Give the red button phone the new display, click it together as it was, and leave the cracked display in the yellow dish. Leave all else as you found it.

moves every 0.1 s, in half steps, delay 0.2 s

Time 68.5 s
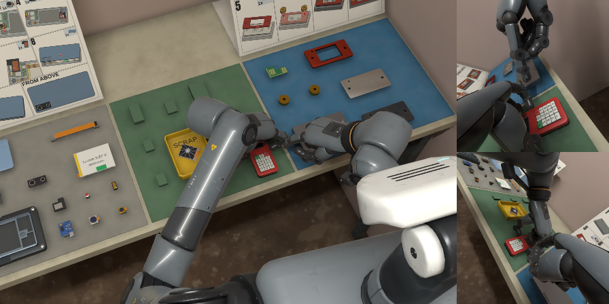C561 R553753384499600501425499567000t535577594i530610621m506540565r487538559e635743317 L526771397504600498413503450028t517484607i527423609m506455564r486457557e475742306

Lm500500506r500501505
Lm500500506r500501506
L500496500m500500505r500501505
L500482500m500501504
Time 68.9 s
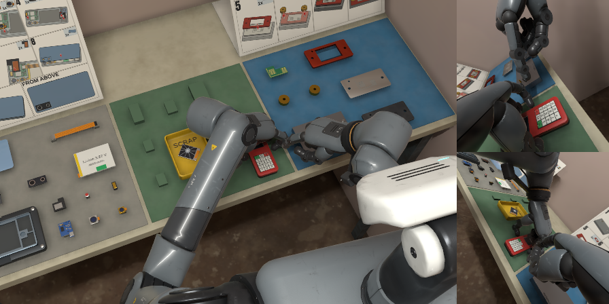C561 R553753384499600501425499567000t535577594i530610621m506540565r487538559e634743317 L526771397504600498413503450035t517489611i527418613m506456568r487458561e475742306

R500498500 L500466500
R503490499 L497454496m500500502
R504478497 L492444494r500500501
R506466496 L484438488
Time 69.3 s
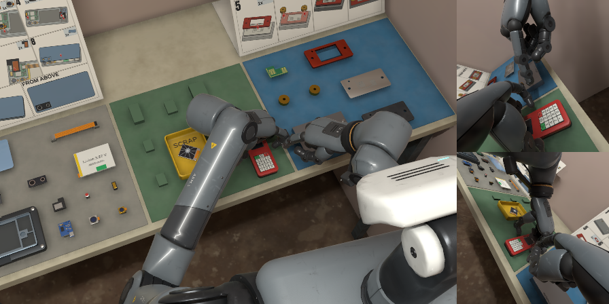C561 R553753384499600501425499566000t535577594i530610621m506540565r487538559e634743317 L526767397505600498413503450035t517489611i527418613m506456574r487459566e474742307

R506458496e488504512 L476436480
R505464498e471512502 L472442476
R502476496e462516491 L468452474
R501488498e475512492 L473464478
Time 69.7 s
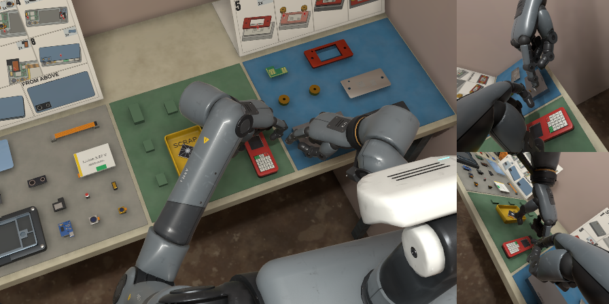C561 R555746384499600501425499567000t535577594i530610621m506540565r487538559e633743319 L523754394505600498413503450035t517489611i527418613m506456575r487459567e472740308

L481476484
L490490493
hold
L500500500
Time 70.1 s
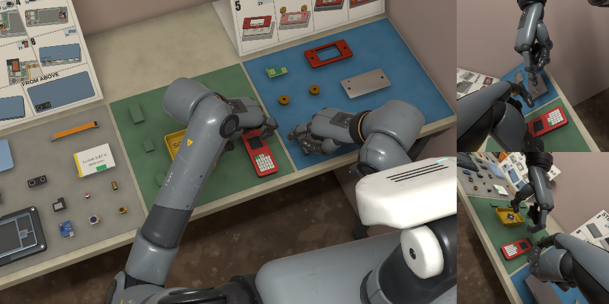C561 R555743383499600501425499567000t535577594i530610621m506540565r487538559e628746318 L517746389505600498413503450035t517489611i527418613m506456575r487459567e468739306

hold
hold
hold
hold
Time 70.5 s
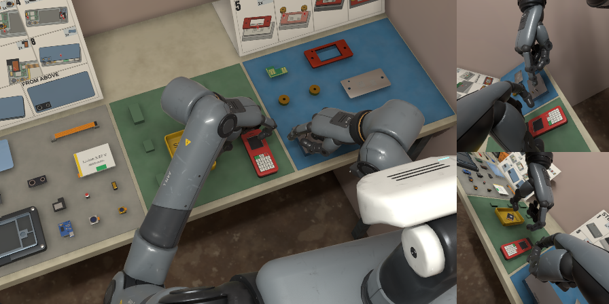C561 R555743383499600501425499567000t535577594i530610621m506540565r487538559e628746318 L517745389505600498413503450035t517489611i527418613m506456575r487459567e468739306

hold
hold
hold
hold
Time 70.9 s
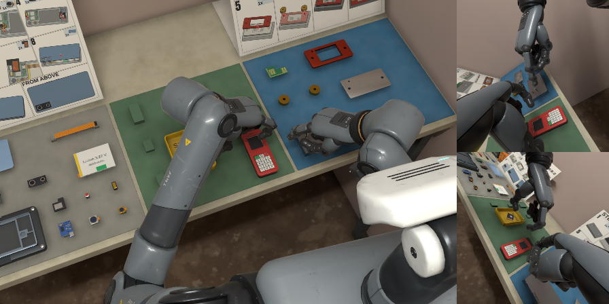C561 R555743383499600501425499567000t535577594i530610621m506540565r487538559e628746318 L517745389505600498413503450035t517489611i527418613m506456575r487459567e468739306

done
